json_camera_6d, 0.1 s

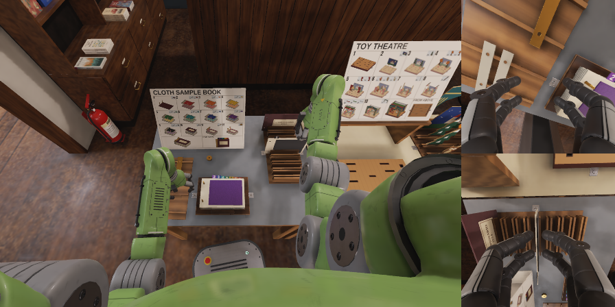R 311 -83 830, 0 50 87, 1 87 -50, 12, tips 19 -14 146, 18 14 146, -18 14 146, -18 -14 146. L -212 151 800, 2 50 86, 92 -35 18, 67, tips 18 47 147, 18 -36 147, -18 -36 147, -18 37 147. Base. Head -10 60. Camera 1651, 0 -50 -87
{"right": {"position": [0.311, -0.083, 0.830], "rotation": [1.000, -0.009, 0.007, 0.011, 0.866, -0.499], "gripper": 0.012, "thumb": [0.019, -0.014, 0.146], "index": [0.018, 0.014, 0.146], "middle": [-0.018, 0.014, 0.146], "ring": [-0.018, -0.014, 0.146]}, "left": {"position": [-0.212, 0.151, 0.800], "rotation": [-0.390, -0.792, 0.469, 0.921, -0.345, 0.183], "gripper": 0.067, "thumb": [0.018, 0.047, 0.147], "index": [0.018, -0.036, 0.147], "middle": [-0.018, -0.036, 0.147], "ring": [-0.018, 0.037, 0.147]}, "base": [0.000, 0.000, 0.000], "head": [-0.175, 1.046]}

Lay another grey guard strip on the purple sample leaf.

{"right": {"position": [0.311, -0.083, 0.829], "rotation": [1.000, -0.009, 0.007, 0.011, 0.866, -0.499], "gripper": 0.012, "thumb": [0.019, -0.014, 0.146], "index": [0.018, 0.014, 0.146], "middle": [-0.018, 0.014, 0.146], "ring": [-0.018, -0.014, 0.146]}, "left": {"position": [-0.266, 0.173, 0.808], "rotation": [-0.225, -0.841, 0.492, 0.974, -0.193, 0.115], "gripper": 0.048, "thumb": [0.018, 0.037, 0.147], "index": [0.018, -0.024, 0.147], "middle": [-0.018, -0.024, 0.147], "ring": [-0.018, 0.025, 0.147]}, "base": [0.000, 0.000, 0.000], "head": [-0.175, 1.046]}
